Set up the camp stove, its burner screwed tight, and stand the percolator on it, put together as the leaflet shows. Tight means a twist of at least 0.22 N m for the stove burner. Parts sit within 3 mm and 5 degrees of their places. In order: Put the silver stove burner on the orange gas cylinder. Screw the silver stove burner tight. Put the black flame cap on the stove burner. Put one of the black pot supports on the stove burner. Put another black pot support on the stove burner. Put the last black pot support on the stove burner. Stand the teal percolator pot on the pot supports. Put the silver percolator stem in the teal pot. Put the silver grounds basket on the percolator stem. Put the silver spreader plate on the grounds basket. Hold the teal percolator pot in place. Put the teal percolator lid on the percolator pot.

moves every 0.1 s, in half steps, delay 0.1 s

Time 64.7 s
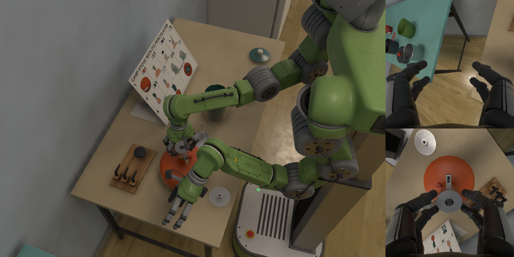C556 R481789426500600500408500462046t519469646i518531646m482531646r482469646e554731454 L480766353452576456500550587083t518550647i518451647m482453647r482549647e577757374

R502500501 L545470497487468510500t500493500i500505500m500505500r500495500e514496491
L540476497491474508500t500493500i500505500m500505500r500495500e512496491
L531482499492482507500t500494500i500505500m500505500r500495500e508498493
L518492499t500498500i500505500r500495500e504500495
Lt500497500i500506500m500506500r500494500e498500499
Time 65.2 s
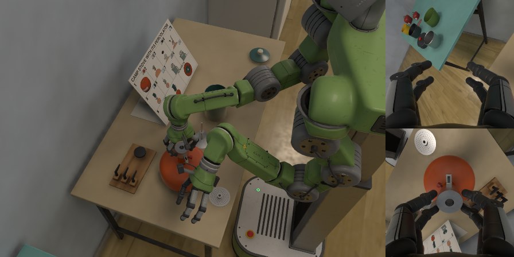C556 R481789426500600500408500462046t519469646i518531646m482531646r482469646e554731454 L489759352457567439476557579065t518540647i518458647m482460647r482542647e581756372

L503498500t500490498i500515498m500515498r500485498
Lt500499500i500501500m500499500r500499500
Li500497500m500496500r500503500
Lt500505501i500493501m500492501r500507501
L503498502
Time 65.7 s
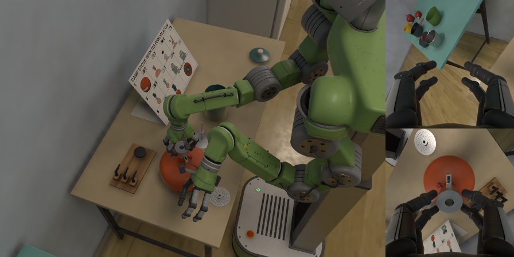C556 R481789426500600500408500462046t519469646i518531646m482531646r482469646e554731454 L490759352458567439477557579058t518537647i518463646m482463646r482537646e581756372

L505498504t500501500
hold
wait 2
Rt500504500i500496500m500496500r500504500
hold
Ri500496500m500496500r500504500
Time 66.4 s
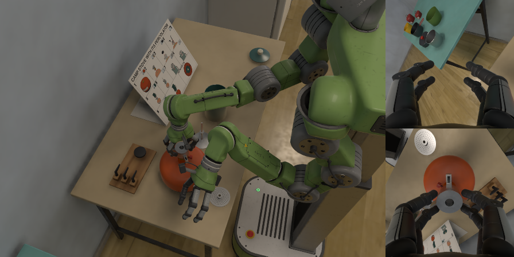C556 R481789426500600500408500462043t519471646i518529646m482529646r482471646e554731454 L490759352458567439477557579061t518539647i518461647m482461647r482539647e581756372

Rt500499500i500496500m500496500r500504500
Ri500500501m500496500r500504500
Rt500510497i500486496m500486496r500514496
Rt500522493i500470488m500471488r500529488
Rt500530488i500459480m500461480r500540480
R503498500500512500500t500521493i500469487m500470487r500531487
R503498500502536501500t499519493i500471488m500473488r500528488
